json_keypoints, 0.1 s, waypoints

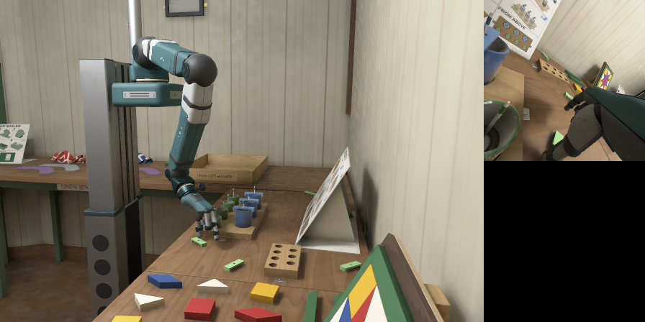R 304 -229 34, 16 -16 -97, 68 -70 23, 57, tips 15 -2 125, 15 95 125, 6 44 74. Base. Camera 533 -1296 456, -11 98 -17, 99 11 0
{"arm": {"points": [284.3, -209.6, 150.6, 277.7, -201.8, 25.0, 329.7, -255.7, 42.4], "thumb": [14.9, -2.4, 124.6], "index": [15.3, 95.4, 125.3], "middle": [6.3, 43.6, 74.2]}, "base": [0.0, 0.0, 0.000]}

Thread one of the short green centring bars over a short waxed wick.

{"arm": {"points": [283.2, -214.4, 164.7, 265.8, -200.2, 40.6, 319.1, -254.7, 50.8], "thumb": [15.4, -1.8, 124.6], "index": [15.3, 95.6, 125.3], "middle": [6.3, 43.7, 72.6]}, "base": [-0.8, 0.0, 0.000]}
